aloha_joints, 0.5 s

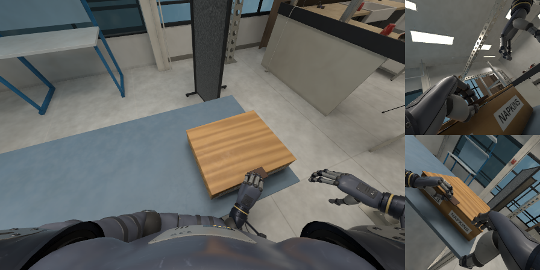R joints 21 116 -89 115 37 37 23, 251 -453 182, 20 16 -97, 78 57 26, 79, tips 15 0 124, 21 94 125, 4 94 125, -12 94 122, -28 95 107. L joints 12 -4 -95 72 -102 -66 115, 310 -245 123, 78 -51 -36, -31 19 -93, 5, tips 15 -37 124, 21 -56 125, 4 -57 125, -13 -56 122, -27 -56 109. Torso joints 835. Base. Head 0 54. Camera 122 0 717, 58 0 -81, 0 -100 0
[0.214, -0.073, -1.657, 1.249, -1.786, -1.151, 2.014, 0.05, 0.015, -0.037, 0.124, 0.021, -0.056, 0.125, 0.004, -0.057, 0.125, -0.013, -0.056, 0.122, -0.027, -0.056, 0.109, 0.361, 2.018, -1.556, 2.002, 0.649, 0.648, 0.400, 0.82, 0.015, 0.000, 0.124, 0.021, 0.094, 0.125, 0.004, 0.094, 0.125, -0.012, 0.094, 0.122, -0.028, 0.095, 0.107, 0.835, 0.000, 0.000, 0.000, 0.000, 0.948]

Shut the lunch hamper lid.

[0.215, -0.084, -1.658, 1.217, -1.793, -1.161, 2.023, 0.04, 0.016, -0.036, 0.124, 0.021, -0.057, 0.125, 0.004, -0.058, 0.125, -0.013, -0.057, 0.122, -0.027, -0.057, 0.109, 0.360, 2.017, -1.555, 2.001, 0.648, 0.648, 0.401, 0.82, 0.015, 0.000, 0.125, 0.021, 0.093, 0.125, 0.004, 0.094, 0.125, -0.013, 0.095, 0.121, -0.027, 0.095, 0.106, 0.835, 0.000, 0.000, 0.000, -0.002, 0.948]
